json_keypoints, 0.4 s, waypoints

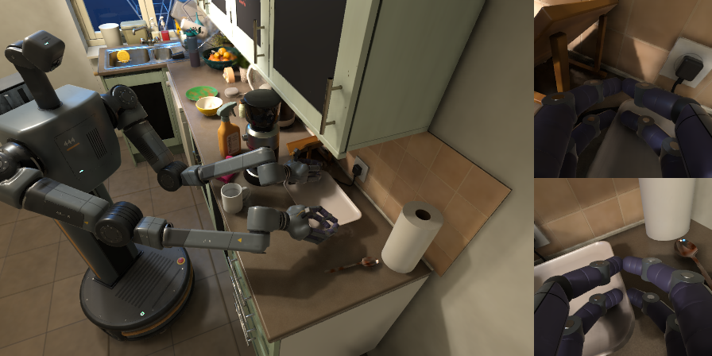R 965 171 77, 75 54 -38, 49 -84 -23, 0, tips 22 -8 175, 22 9 175, -22 11 176, -22 -9 176. L 838 447 76, 48 80 -35, 87 -43 22, 0, tips 22 7 175, 22 -10 176, -22 -16 176, -22 6 175. Camera 1009 -495 879, -29 68 -68, 92 40 1
{"right": {"points": [875.4, 105.5, 123.3, 960.1, 179.3, 79.8, 970.0, 162.5, 75.1], "thumb": [22.1, -7.8, 175.0], "index": [22.1, 8.6, 174.9], "middle": [-22.1, 11.3, 175.8], "ring": [-22.1, -9.4, 175.6]}, "left": {"points": [780.1, 350.3, 117.4, 846.8, 442.6, 78.2, 829.3, 451.2, 73.7], "thumb": [22.1, 6.5, 175.5], "index": [22.1, -9.7, 175.6], "middle": [-22.1, -15.8, 175.7], "ring": [-22.1, 6.3, 175.2]}}

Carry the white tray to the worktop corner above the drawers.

{"right": {"points": [866.3, -12.9, 164.3, 950.8, 61.3, 121.0, 960.9, 44.1, 116.2], "thumb": [22.1, -6.0, 174.2], "index": [22.1, 6.4, 173.9], "middle": [-22.1, 5.9, 173.6], "ring": [-22.1, -5.4, 174.2]}, "left": {"points": [770.7, 231.6, 159.3, 837.3, 324.0, 120.2, 819.8, 332.6, 115.7], "thumb": [22.1, 4.1, 173.9], "index": [22.1, -6.5, 174.4], "middle": [-22.1, -12.2, 174.0], "ring": [-22.1, 3.9, 173.4]}}
